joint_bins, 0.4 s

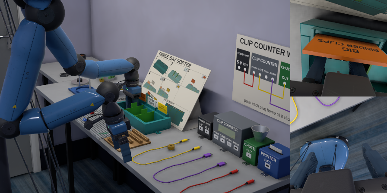R joints 6 -27 137 1 -98 -6, 303 -235 139, 21 0 -98, 0 -100 0, 94. L joints 20 25 61 0 -86 -8, 550 385 26, 0 0 -100, 20 -98 0, 47. Torso joints 761. Base. Camera -109 -1547 851, 33 88 -35, 94 -35 0

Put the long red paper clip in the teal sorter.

128 128 128 128 128 128 255 128 124 168 128 93 128 127 128 128 128 128
